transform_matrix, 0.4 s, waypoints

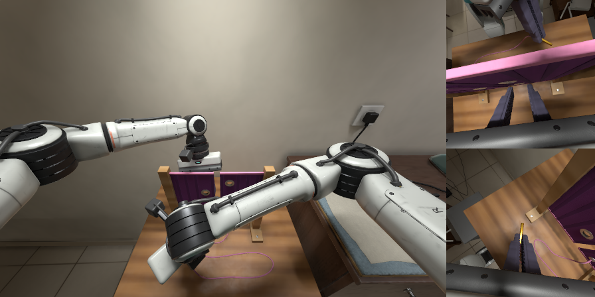R 325 114 910, 23 26 -94, 73 -68 0, 5. L 462 52 938, -34 -13 -93, 0 99 -14, 32. Base. Head 0 35. Camera 158 0 1375, 82 0 -58, 0 -100 0
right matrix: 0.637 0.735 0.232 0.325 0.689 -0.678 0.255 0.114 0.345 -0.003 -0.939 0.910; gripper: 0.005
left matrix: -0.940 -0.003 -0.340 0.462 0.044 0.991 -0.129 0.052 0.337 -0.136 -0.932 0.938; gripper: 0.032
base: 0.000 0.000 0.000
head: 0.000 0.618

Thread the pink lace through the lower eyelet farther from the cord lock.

right matrix: 0.876 0.357 0.324 0.351 0.334 -0.934 0.125 0.079 0.347 -0.002 -0.938 0.932; gripper: 0.000
left matrix: -0.940 -0.002 -0.341 0.461 0.045 0.991 -0.129 0.052 0.338 -0.136 -0.931 0.937
